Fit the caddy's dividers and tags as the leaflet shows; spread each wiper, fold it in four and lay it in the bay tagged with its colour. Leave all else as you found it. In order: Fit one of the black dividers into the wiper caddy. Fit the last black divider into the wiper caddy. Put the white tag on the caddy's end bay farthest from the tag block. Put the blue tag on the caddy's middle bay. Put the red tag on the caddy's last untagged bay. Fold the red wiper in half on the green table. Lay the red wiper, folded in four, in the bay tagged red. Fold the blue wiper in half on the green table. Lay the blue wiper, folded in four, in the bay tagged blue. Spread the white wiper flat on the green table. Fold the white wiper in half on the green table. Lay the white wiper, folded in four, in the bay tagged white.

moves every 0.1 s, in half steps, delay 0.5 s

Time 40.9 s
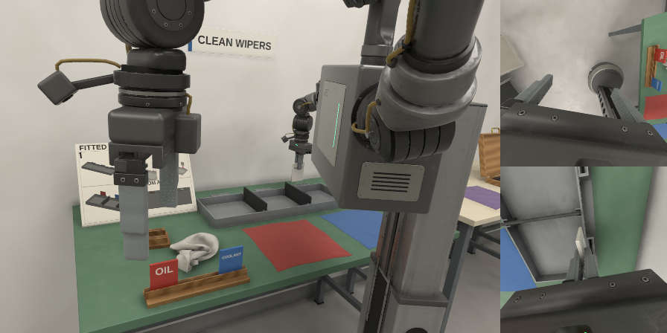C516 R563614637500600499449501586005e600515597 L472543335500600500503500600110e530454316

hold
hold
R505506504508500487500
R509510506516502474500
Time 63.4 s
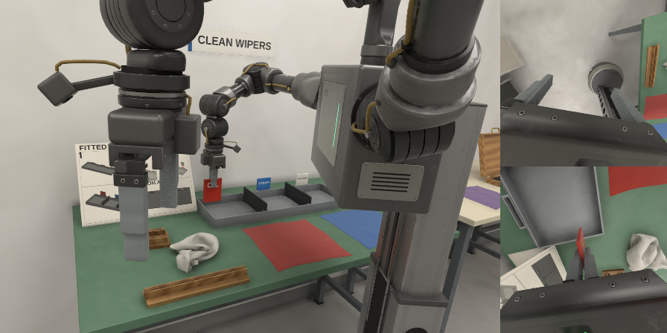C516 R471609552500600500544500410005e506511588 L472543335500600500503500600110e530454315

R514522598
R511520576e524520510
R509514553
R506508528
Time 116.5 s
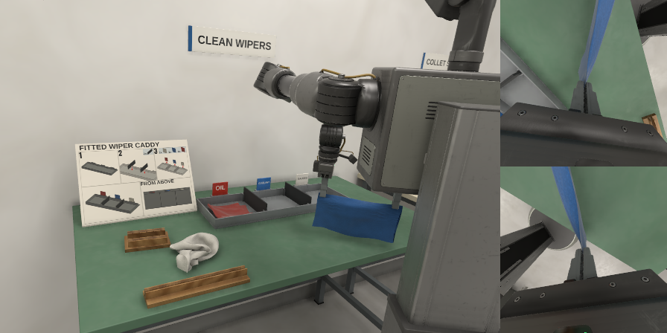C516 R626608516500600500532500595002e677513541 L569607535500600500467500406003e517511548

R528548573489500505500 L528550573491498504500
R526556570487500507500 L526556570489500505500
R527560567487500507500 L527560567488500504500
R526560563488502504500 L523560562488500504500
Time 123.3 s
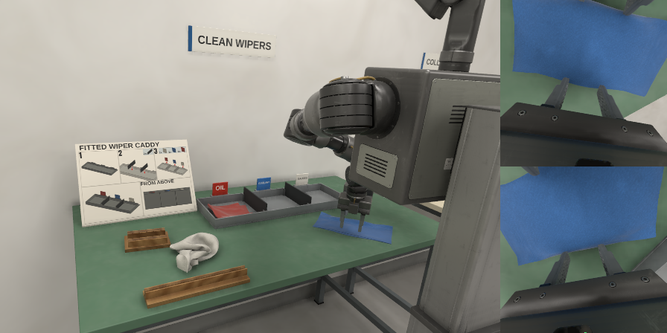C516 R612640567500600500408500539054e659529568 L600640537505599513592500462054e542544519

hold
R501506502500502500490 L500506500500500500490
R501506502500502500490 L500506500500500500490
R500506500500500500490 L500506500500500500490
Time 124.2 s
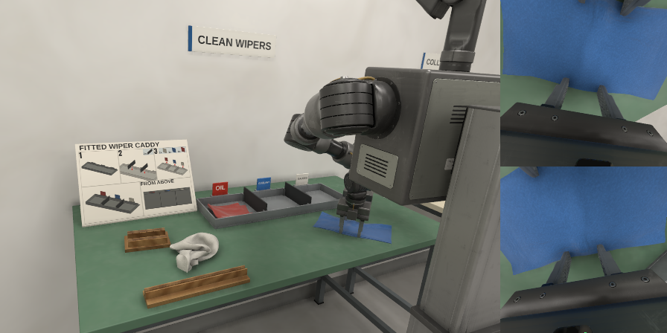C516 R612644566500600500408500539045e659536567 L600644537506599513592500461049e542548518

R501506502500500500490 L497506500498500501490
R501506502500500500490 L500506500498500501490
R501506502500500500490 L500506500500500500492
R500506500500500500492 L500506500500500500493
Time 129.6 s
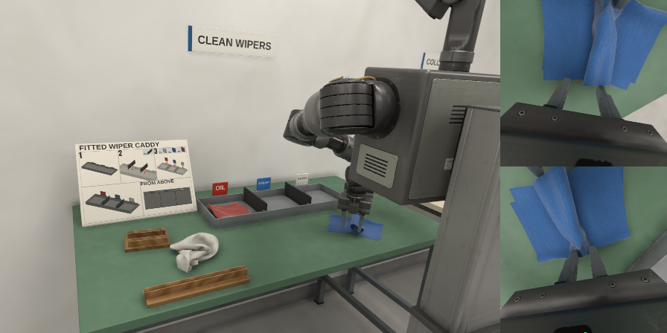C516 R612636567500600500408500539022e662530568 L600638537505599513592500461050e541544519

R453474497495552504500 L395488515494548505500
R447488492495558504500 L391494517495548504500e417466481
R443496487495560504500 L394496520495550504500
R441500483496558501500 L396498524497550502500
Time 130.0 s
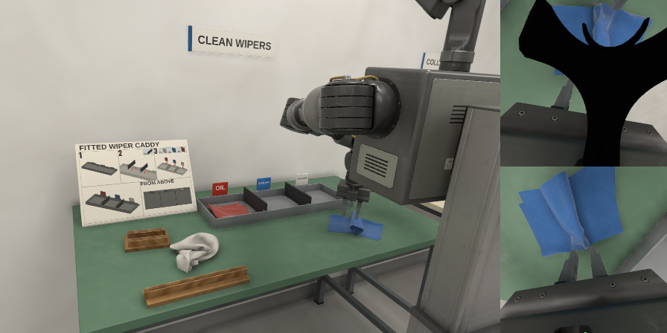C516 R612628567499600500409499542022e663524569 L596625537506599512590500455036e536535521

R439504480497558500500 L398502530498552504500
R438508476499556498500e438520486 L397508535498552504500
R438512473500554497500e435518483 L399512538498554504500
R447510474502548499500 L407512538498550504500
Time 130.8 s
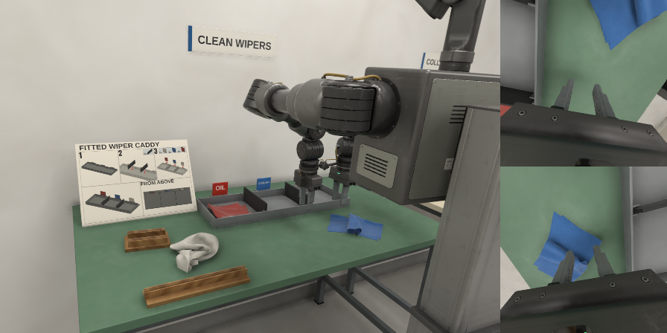C516 R591623563496600498462500592036e649528567 L555622547505600503542500409036e508523515

hold
hold
B500500499
B500500492
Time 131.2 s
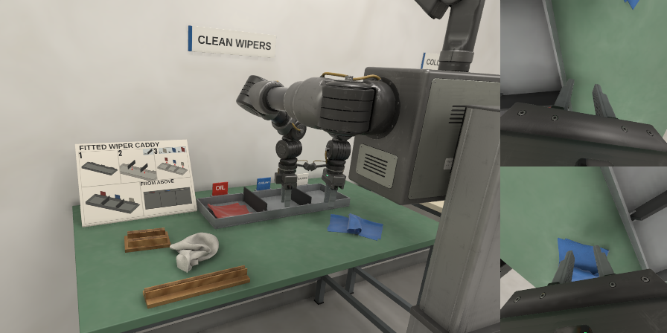C516 R582625559497600500488500599036e639531564 L539624554504600501513500401036e504521513

B500500477
R503500500 L503500500 B500500461
L507500503 B500500448
R507500503 B500500438
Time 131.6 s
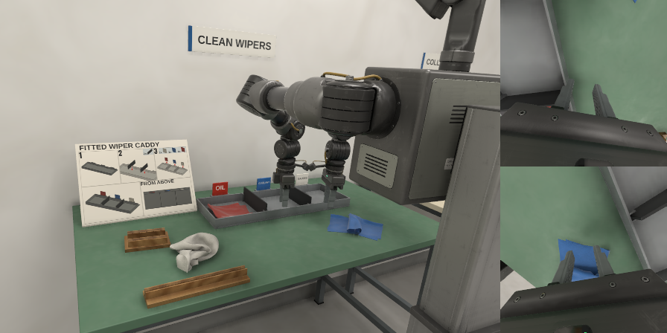C516 R582625559496600500489500599036e639531564 L538624554503600501510501401036e504521513

B500500432
R502500499 L502498499 B500500431
B500500433
B500500441
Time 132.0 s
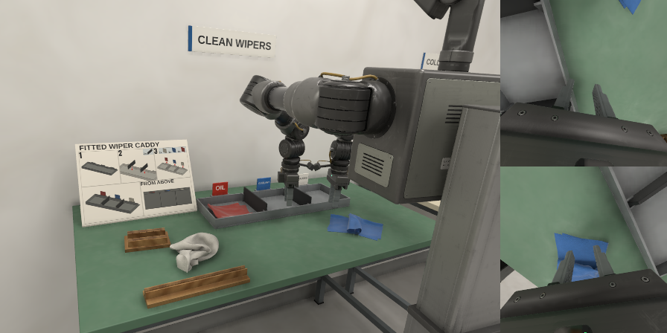C516 R589625560497600500495500600036e647531562 L545625559504600501504501400036e509521520

B500500451
L497500500 B500500464
B500500481
R494500499 L494500499
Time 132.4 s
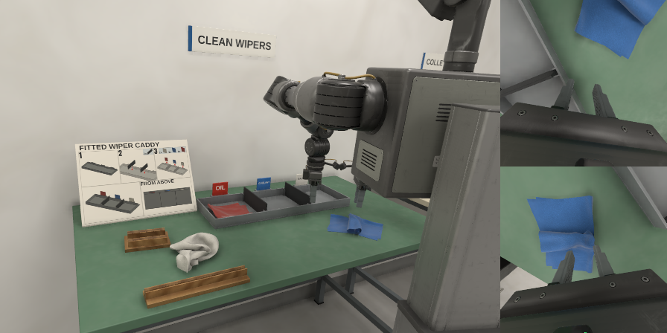C516 R616625563497600501515500599036e672531553 L572625570503600500484500401036e528521539

L493500500
hold
L500500500
hold
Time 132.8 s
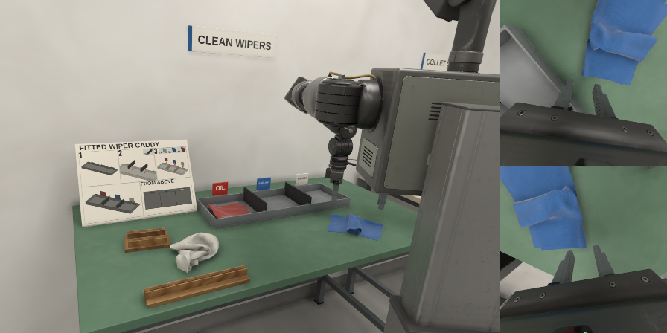C516 R636625561496600501530500595036e690531542 L594624575503600499469500405036e546521551

hold
hold
R497498500
hold
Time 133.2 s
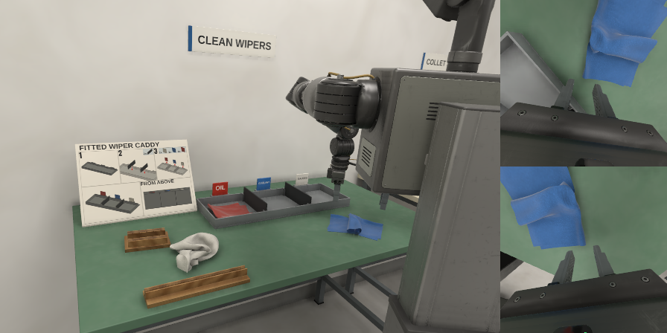C516 R636625561497600501531500595036e690531541 L594625575503600499468501405036e546521552

hold
hold
R500520500499502498500 L503520498501496502500
R498540501498506497500 L508540497500494503500
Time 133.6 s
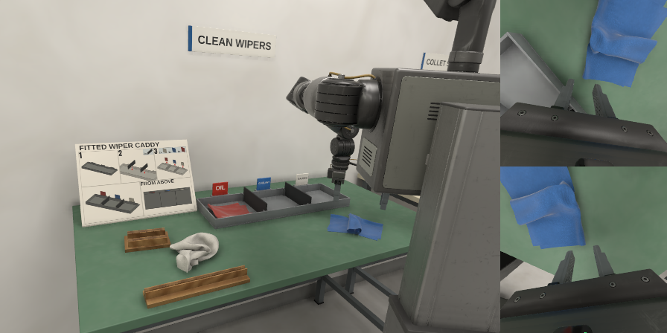C516 R636625561497600501531500595036e690531542 L594624575503600500468501405036e546521552

R497558500499508496500 L509558496501492504500
R498562501499508496500 L510562497501492504500
R498560501500506497500 L508560497
R500550500 L504550499501496502500
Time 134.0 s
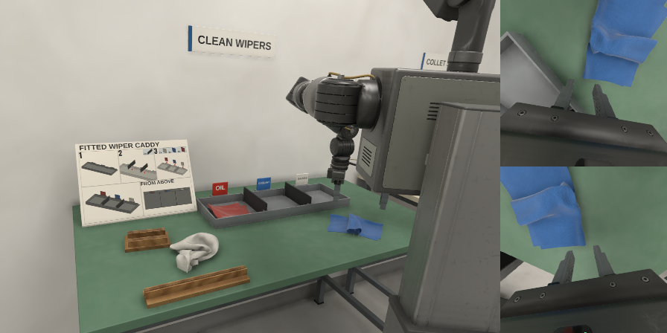C516 R636625561497600501531500595036e690531542 L594625575503600499468501405036e546521552

R500542500 L500540500
R500532500 L499532498
R500518500 L500518500
R500506500 L500508500
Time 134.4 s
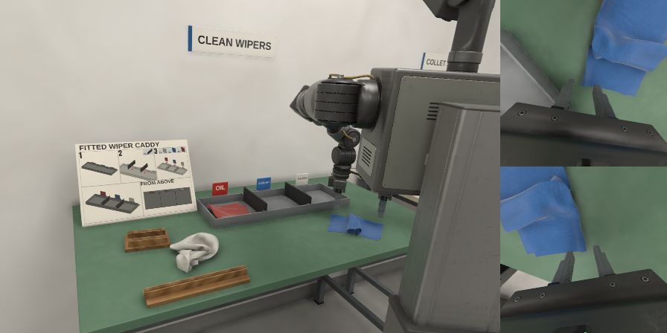C516 R635635561499600500535500594036e686538541 L596635574501600500473500404036e551530551

R500506500500500500464 L500504500500500500464
hold
L501504502
hold
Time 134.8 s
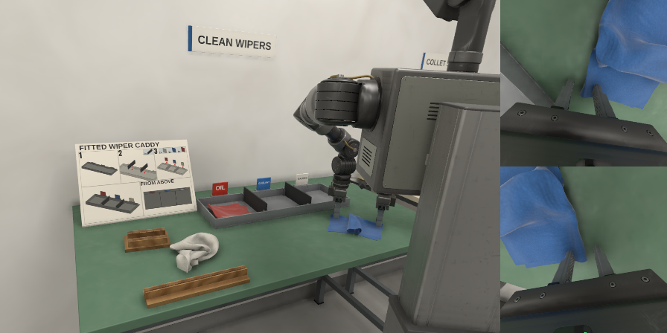C516 R635644561500600500537500593036e683544539 L596644574500600500475500403036e554536550

hold
hold
hold
hold
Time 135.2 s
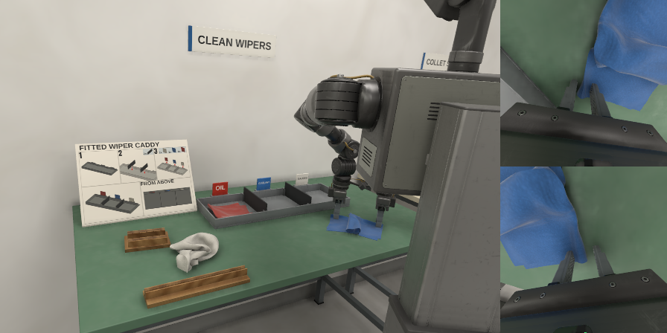C516 R635644561500600500537500593031e683545539 L596644574500600500475500403018e555537550

R504486495 L493484497500502500500
R506462488 L484460495
R510430480500498500500e533450511 L475430493500504500500e457438509
R513410473500496500500e535436511 L468410486e447422509
R514398468500494500500e535428511 L464398484500504500500e444418504
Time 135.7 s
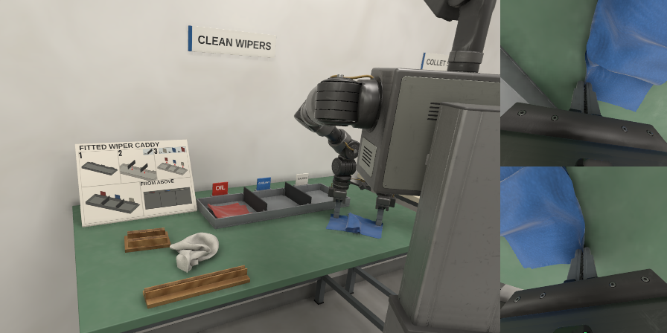C516 R635644561500600500537500593002e683545539 L597644574500600500475500403002e555537550

R510400466e529418509 L463402480499506498500e440422499
R503408456499496498500e509406509 L459410471
R494418445499496498500e497410507 L454418457498504501500
R483436429 L448436439498504501500
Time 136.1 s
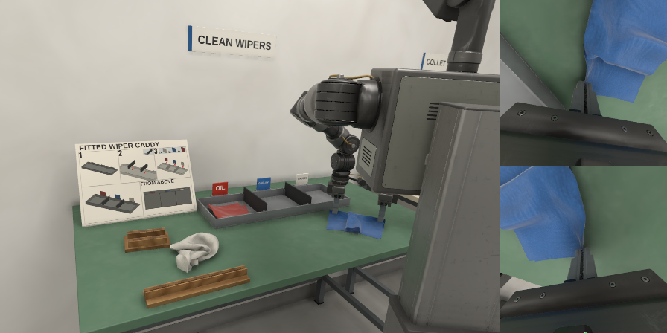C516 R636637559500600500536500593002e687540540 L594637573500600500473500404002e550531551

R470452418e470450502 L448452424
R461472409497498500500e451456504 L449472413
R456486408e434476501 L453486411
R453496408e431498500 L451496409
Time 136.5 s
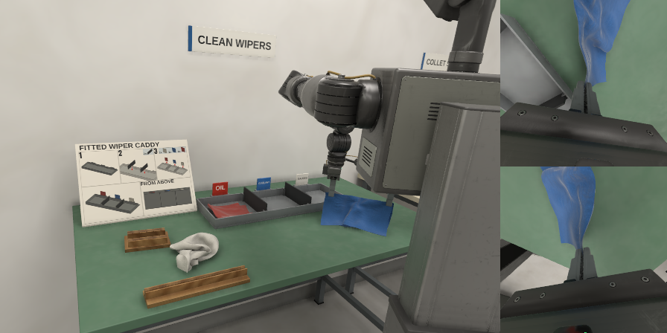C516 R638617552500600501533499594002e693523542 L586617569500600501470501405002e537515551

R453496411500500500500e428502500 L453498411
R455500414 L455500414
R460508425498500501500 L460508425
R476524463 L476526463496500501500
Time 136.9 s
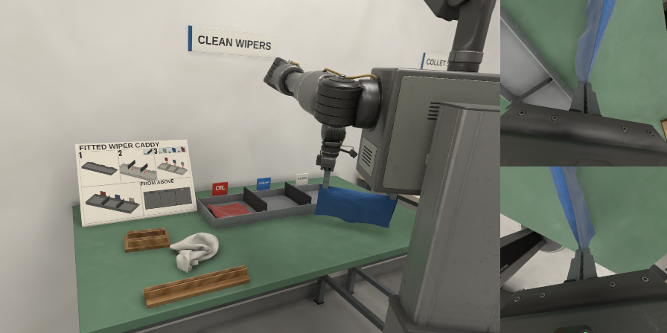C516 R633607536500600501532499595002e687512543 L576607555500600501469501405002e523506547

R495540506496500501500 L495542506494500502500
R514548549492500503500 L514546549494500502500
R524546574491500504500 L524544574492500503500
R530542582491500504500 L527542582491500504500
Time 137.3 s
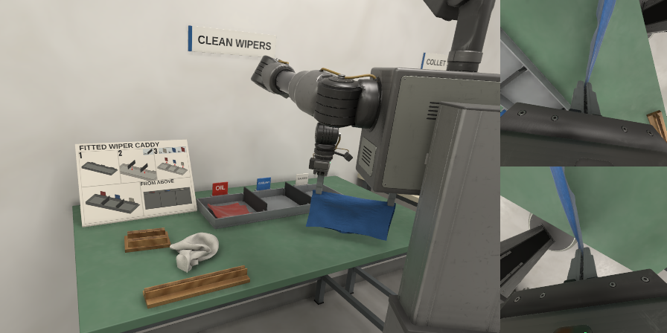C516 R623606518500600500532500595002e672512543 L566606537500600501469501405002e514506544

R528542579491500504500 L526542580491500504500
R524548577490500503500 L522548575490500503500e560528521
R521556574488500504500 L521556574488500504500
R520560569486500505500 L520560569488500504500
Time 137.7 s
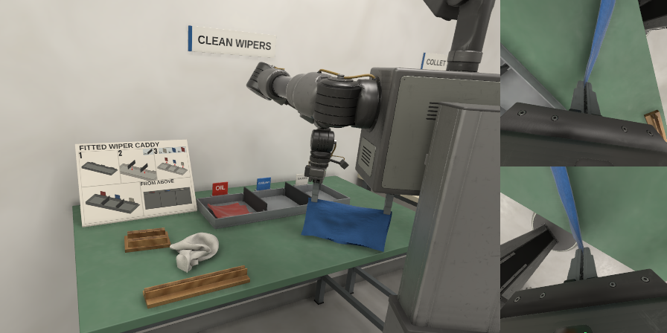C516 R620613517499600497532503595002e671519543 L563613536499600497469497405002e512512544

R521560564486500505500 L520560565488500504500
R521560556488500504500 L518558559488500504500
R516554550491500504500 L515554551491500504500
R513544538492500503500 L512544541494500505500
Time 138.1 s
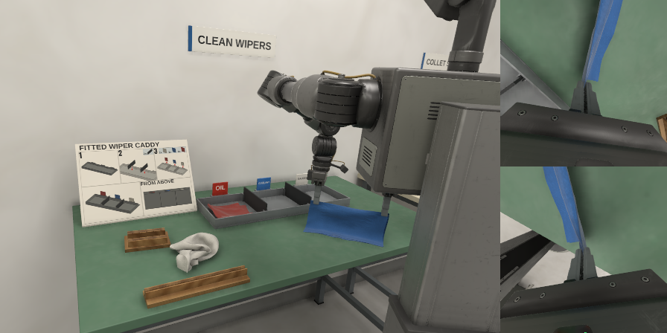C516 R626622533497599490532511594002e682525543 L569622552496599489469489406002e522518548

R507532527494500502519 L508532529495500504520e556544496
R503516515 L503518515e525530494
R501506504
hold
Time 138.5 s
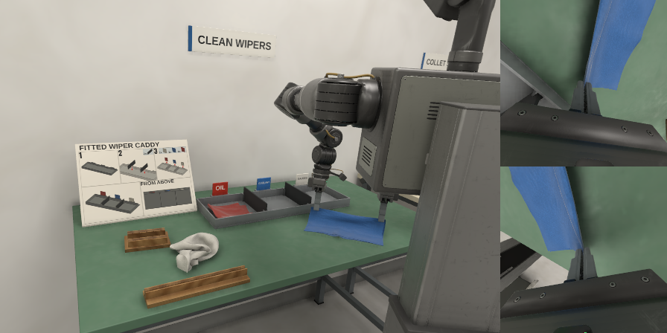C516 R630635547493598480531521593002e683534542 L573634565494598480469479407002e538528551

R499498498 L501494502
R502490503 L504478509
R504482509 L513458515502498499522
R508468514500498500500 L531446505504490499500
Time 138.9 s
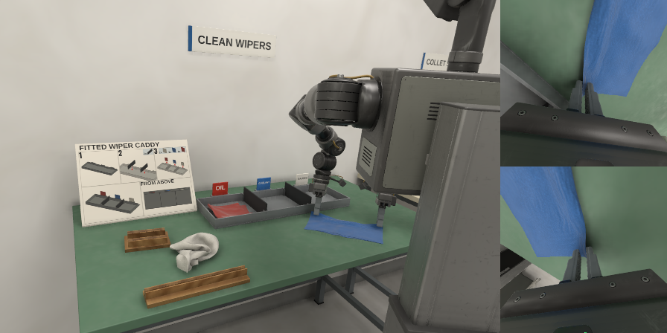C516 R633642553492597475531526592019e680539541 L575642572492597475470474408015e550537550

R513460518501496502522 L548444485510482500500
R525456517506490501500 L564456459514474499500
R535460511510484503500 L574468442518468497500
R546466506514476505500 L578478431518466494500
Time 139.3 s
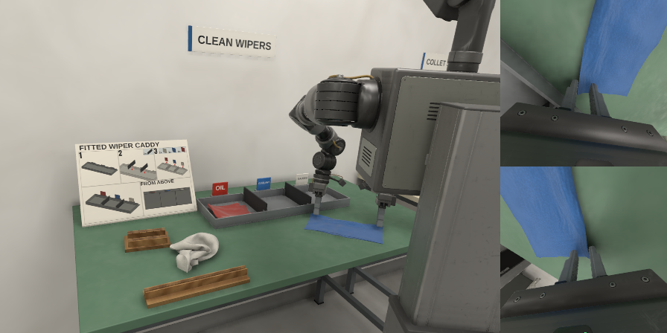C516 R633641553492597476531526592021e680538541 L575640572492597476470474408022e550536550

R555472504515472507500 L580480430518464494500e494502499
R562476500516468505500 L581480431515464494500e516502501
R562478500516464505500 L584480432514464492510
R562480497517458503500e557460491 L585482433513460493500
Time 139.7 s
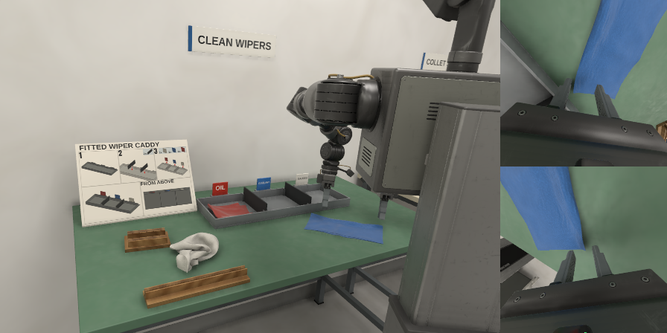C516 R635634556492597477527524593039e683533542 L584630570495598481480480404044e547529551

R559482497516454501510e549462492 L584488439511458495500
R555484494514446499500e542464489 L589494443506456495500e585496498
R550490494512440499500e535470490 L593498447504452495500e600494492
R540494491509436499500 L596500452502450496500
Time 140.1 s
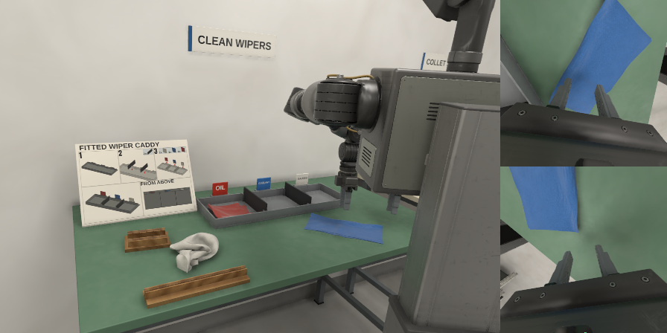C516 R646628557492599486509515599043e696525541 L600625556501600493504493400044e545530551

R535498490506438498500e527494493 L595504454502450496500
R521500492503448498500e521506495 L587504459502456496500
R514502495502460499500e516510495 L571502468500464497500
R505502496500478500500e509506499 L542500479500478497500
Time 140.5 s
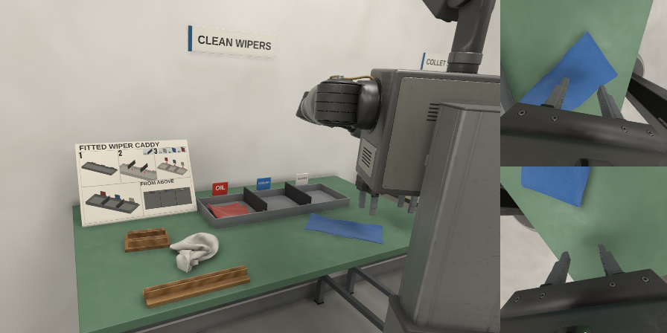C516 R658624556494600495476504597053e707518539 L617623542506600502532500405054e558531551

R502500499 L514500492
L500500500500498500500
hold
hold
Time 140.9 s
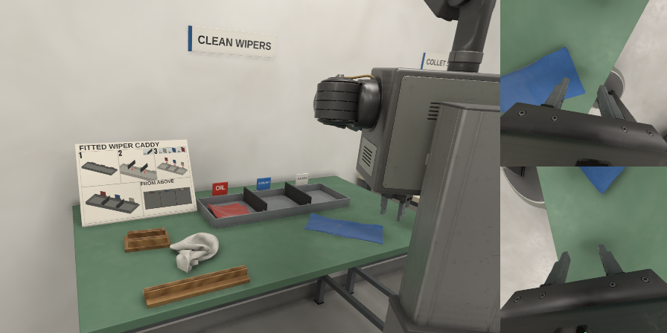C516 R665623554496600498438500579053e712516538 L636623533507600506561500421054e577534546

B500500504
B500500514
B500500529
R496500501 L496500501 B500500544
